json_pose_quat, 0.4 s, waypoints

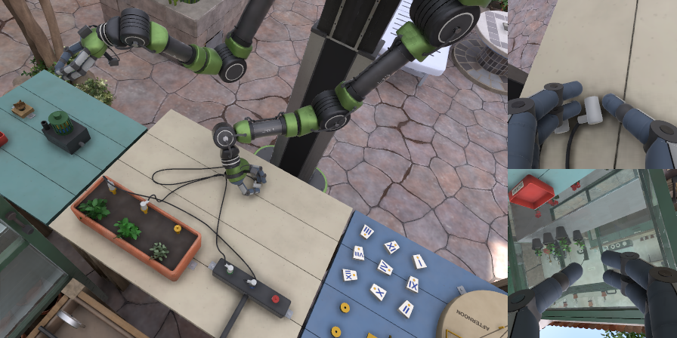R 611 -578 342, 83 -33 -45, 43 89 15, 20, tips 0 -19 145, 12 18 146, -12 18 146. L 422 -9 22, -36 61 -70, 93 16 -34, 21, tips 0 19 145, 12 -19 146, -12 -19 146. Base. Camera 1002 154 1006, -53 -18 -83, -51 85 14
{"right": {"position": [0.611, -0.578, 0.342], "rotation": [0.522, 0.228, 0.820, -0.057], "gripper": 0.020, "thumb": [0.000, -0.019, 0.145], "index": [0.012, 0.018, 0.146], "middle": [-0.012, 0.018, 0.146]}, "left": {"position": [0.422, -0.009, 0.022], "rotation": [0.374, -0.641, -0.662, -0.102], "gripper": 0.021, "thumb": [0.000, 0.019, 0.145], "index": [0.012, -0.019, 0.146], "middle": [-0.012, -0.019, 0.146]}, "base": [0.000, 0.000, 0.000]}

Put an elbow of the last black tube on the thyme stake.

{"right": {"thumb": [0.000, -0.020, 0.145], "middle": [-0.012, 0.018, 0.147]}, "left": {"position": [0.422, -0.009, 0.016], "rotation": [0.373, -0.642, -0.662, -0.101], "gripper": 0.012, "thumb": [0.000, 0.014, 0.145], "index": [0.012, -0.015, 0.146], "middle": [-0.012, -0.015, 0.146]}}
